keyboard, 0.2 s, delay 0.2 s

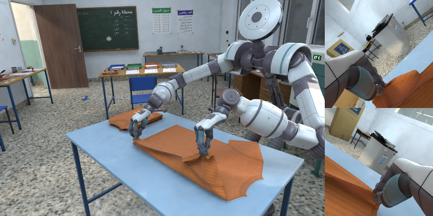R -180 599 1176, -25 94 -22, -69 -34 -64, 0, tips 22 48 154, 30 64 155, 5 59 152. L 156 496 819, -10 94 -33, 79 28 55, 0, tips 20 -48 153, 30 -62 155, 6 -60 154. Base. Camera 666, -1 34 94, 100 4 0

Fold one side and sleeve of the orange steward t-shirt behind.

R> d5 w6 k1 j2 L> d18 f3 w17 k2 q3 j2
